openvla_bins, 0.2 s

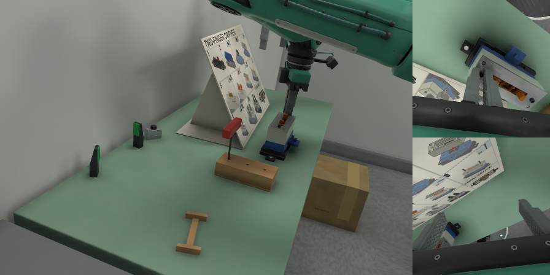R 217 -300 1186, -11 91 40, 67 -23 71, 110. L 227 -76 1021, -13 90 41, -2 41 -91, 7. Camera 1217, 12 -91 -41

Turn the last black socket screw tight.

128 128 128 128 128 128 255 128 128 128 118 209 164 0
